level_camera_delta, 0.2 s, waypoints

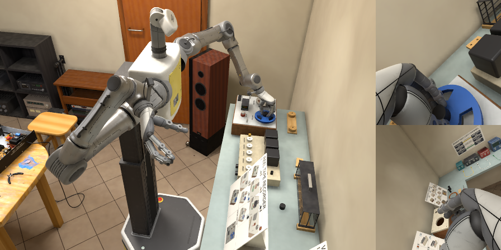R -37 635 739, 88 39 -27, -36 16 -92, 104, tips 9 -10 133, 25 112 135, 7 113 135, -11 113 131. L 470 1161 1621, 0 100 0, -91 0 42, 19, tips 15 -31 134, 25 -65 135, 7 -67 135, -11 -45 62. Base. Camera 1305, -1 61 79, 100 1 0

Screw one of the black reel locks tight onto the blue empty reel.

R500500500500500500500t500500500 L500500502499554500485t501479493i499508497m500509497r500500499 B500500500
